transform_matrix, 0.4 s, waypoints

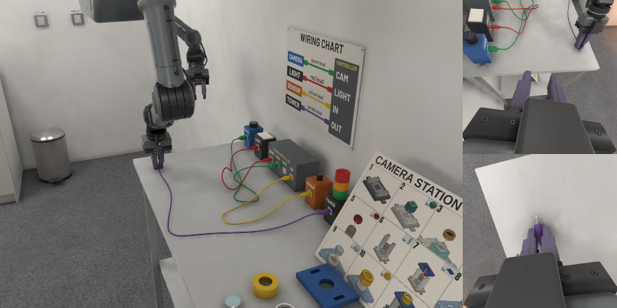R 82 7 15, 2 22 -98, 100 -9 0, 12. L 334 216 182, -25 -78 -57, -95 31 0, 30. Base. Camera -268 -1335 685, 39 82 -42, 90 -44 -1
right matrix: 0.086 0.996 0.020 0.082 0.972 -0.088 0.217 0.007 0.217 0.000 -0.976 0.015; gripper: 0.012
left matrix: -0.179 -0.950 -0.255 0.334 -0.539 0.312 -0.783 0.216 0.823 -0.003 -0.568 0.182; gripper: 0.030
base: 0.000 0.000 0.000

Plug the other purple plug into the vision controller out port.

right matrix: 0.366 0.927 0.082 0.112 0.905 -0.375 0.203 -0.026 0.219 0.000 -0.976 0.058; gripper: 0.000
